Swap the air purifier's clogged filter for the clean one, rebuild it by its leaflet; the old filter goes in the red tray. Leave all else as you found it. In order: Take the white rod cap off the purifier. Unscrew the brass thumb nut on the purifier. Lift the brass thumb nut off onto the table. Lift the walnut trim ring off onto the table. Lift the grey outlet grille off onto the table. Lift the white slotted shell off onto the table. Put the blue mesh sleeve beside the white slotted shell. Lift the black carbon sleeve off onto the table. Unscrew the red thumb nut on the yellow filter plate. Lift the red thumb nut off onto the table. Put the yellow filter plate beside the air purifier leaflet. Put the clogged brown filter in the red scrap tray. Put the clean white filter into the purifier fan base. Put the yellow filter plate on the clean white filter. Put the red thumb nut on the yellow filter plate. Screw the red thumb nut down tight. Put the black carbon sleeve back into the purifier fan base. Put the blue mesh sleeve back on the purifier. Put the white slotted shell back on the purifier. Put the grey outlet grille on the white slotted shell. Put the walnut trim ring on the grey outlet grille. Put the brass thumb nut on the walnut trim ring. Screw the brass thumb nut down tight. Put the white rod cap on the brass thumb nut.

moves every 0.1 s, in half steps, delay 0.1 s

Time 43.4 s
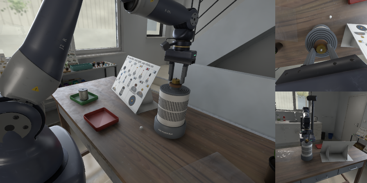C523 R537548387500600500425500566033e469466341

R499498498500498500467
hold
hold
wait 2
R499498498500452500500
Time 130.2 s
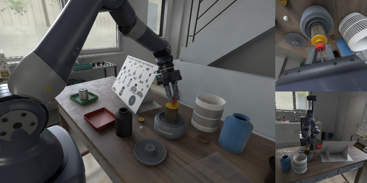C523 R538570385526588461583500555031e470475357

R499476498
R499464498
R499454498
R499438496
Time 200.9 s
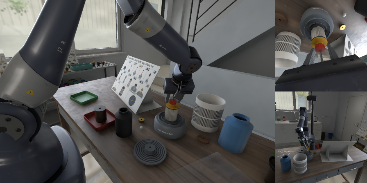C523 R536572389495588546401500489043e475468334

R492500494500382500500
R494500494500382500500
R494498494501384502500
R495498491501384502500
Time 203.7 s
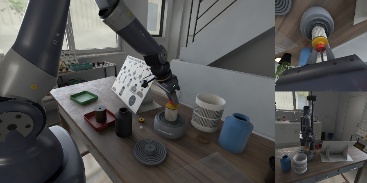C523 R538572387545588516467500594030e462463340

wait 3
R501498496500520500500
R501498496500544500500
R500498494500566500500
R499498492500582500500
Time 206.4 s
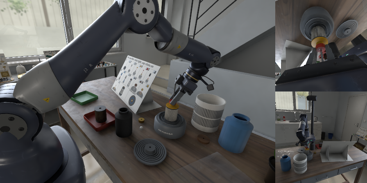C523 R535572387454588511478501402030e492487346

R501498504498594501500
R501498504498594501500
R501500504498594501500
R503500501498594501500
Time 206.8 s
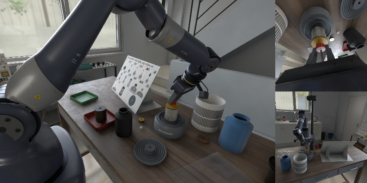C523 R536572388473588539419500442030e485476338

R503500501498596501500
R503500501498594501500
R502500499498592501500
R502500499498590501500
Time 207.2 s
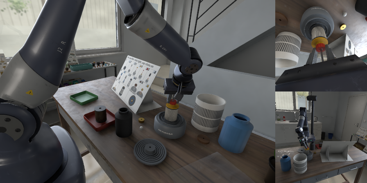C523 R537572388504588547400500509030e474467334

R501500497498576501500
R499500498498556501500
R499500498500532500500
R497500499500510500500
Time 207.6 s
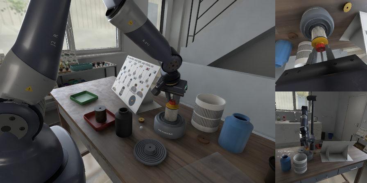C523 R538572388529588537421500562030e466463335

hold
hold
R498500501500500500514
hold
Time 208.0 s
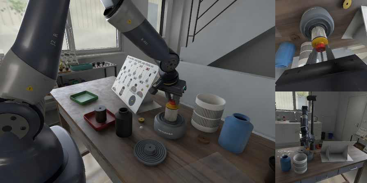C523 R538572388531588536424500566030e465463336

hold
hold
R497498499500490500500
R497498499498468501500
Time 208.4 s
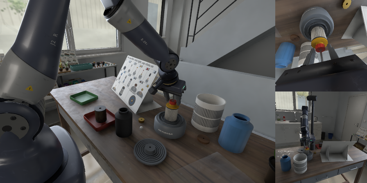C523 R538572388531588536425500566044e465463336

R497500499498444501500
R496500501501420502500
R494498500503406501500
R494498500502394499500
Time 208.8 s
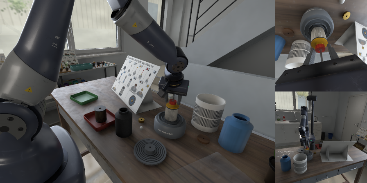C523 R537573388515589544405500532044e470465334

R491498499500386500500
R492498496500384500500
R494498494501384502500
R493500492501382502500
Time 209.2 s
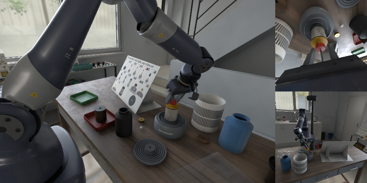C523 R536572388478589541412500452044e483474337

R493500492500382500500
R495498491500384500500
R497498492499384503500
R499500492499384503500
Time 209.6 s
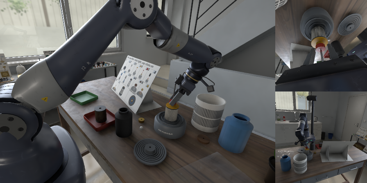C523 R535572387454588503493500400044e492490349

R499498492500382500500
R501498491500382500500
R504498492500382500500
R504498494500384500500
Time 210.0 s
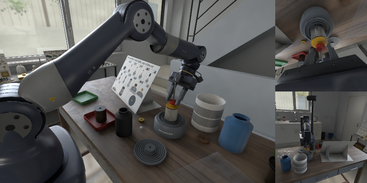C523 R535572385465588469565500424044e490493357

R505498496500382500500
R506498498500382500500
R508498499500384500500
R506498500500382500500
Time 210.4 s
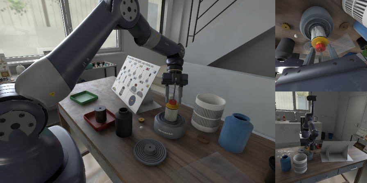C523 R536573385501588453600500502044e479484361

R504500501500382500500
R503498503500382500500
R504498505501384502500
R501498504501392502500
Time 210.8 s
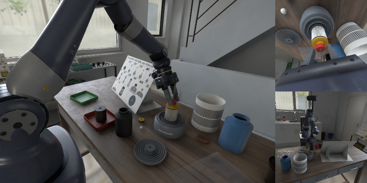C523 R538573386537588471561500579044e467471353

R499500504500398500500
R499500504502408499500
R499498504503424501500
R501498502500450500500
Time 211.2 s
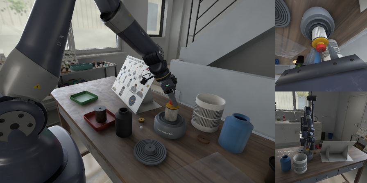C523 R538573387547588505489500599044e462464343

R500498500
R500498500500496500460
R497498499500500500460
R499500498500500500460
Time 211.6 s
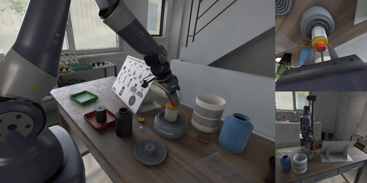C523 R538572387545588515467500595042e462463340

R499500498500500500467
hold
hold
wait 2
R501500497500520500500
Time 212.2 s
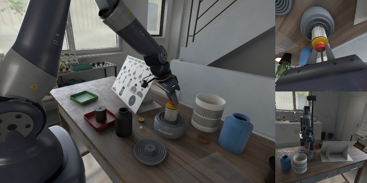C523 R538572387545588515467500594030e462463340

R501500496500542500500
R500500494500564500500
R500500494502580499500
R499498492502588499500
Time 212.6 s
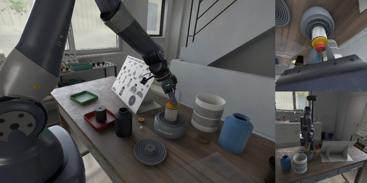C523 R538572387547588498503500600030e462464344

R499498492502592499500
R497498492500594500500
R497498492499594498500
R495498493499592498500
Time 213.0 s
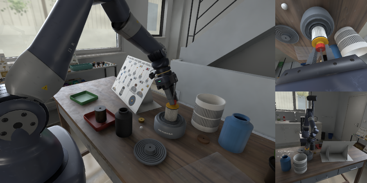C523 R538573386534589469567501575030e467471353

R496498495501592497500
R494498496501592497500
R494498496499592498500
R495498498499592498500
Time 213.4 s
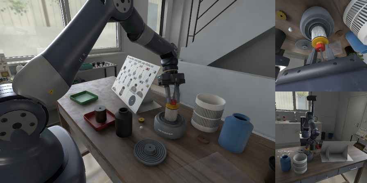C523 R537573385506588454599501514030e476481360

R493498498499592498500
R494498500499592498500
R494498502499594498500
R494498502499592498500
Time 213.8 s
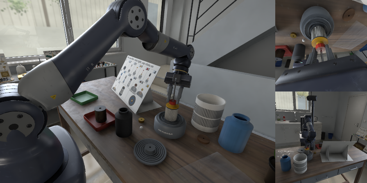C523 R535573385474588460585501447030e486491360

R494498502499592498500
R497498503499592498500
R497498503499590496500
R497498503499578498500
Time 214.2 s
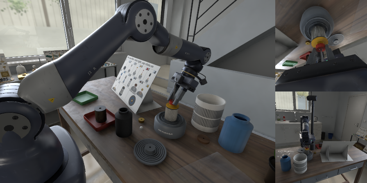C523 R535573386455588485533500406030e492493354

R499498503500560500500
R500498500500534500500
hold
R497498499
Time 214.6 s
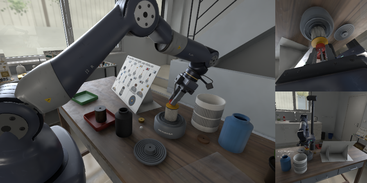C523 R535573387453588501499500400030e493490349

hold
R497498499499504498518
hold
R497498499500504500500
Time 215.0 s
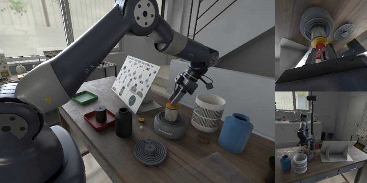C523 R535573387453588501498500400040e492490349

hold
R499500498
hold
hold
R515482499
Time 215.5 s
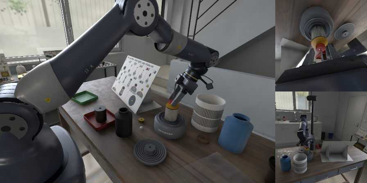C523 R535573387453588502497500400048e492490348

R531466498
R542456494
R543454483500496500513
R534458452500480500500
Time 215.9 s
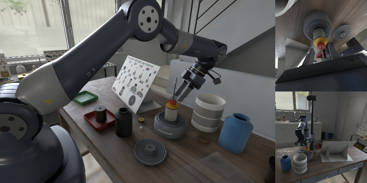C523 R542565386453588501497500400048e495493348

R520468419500460500500
R499474407500452500500
R476476415500450500500
R445478435500446500500
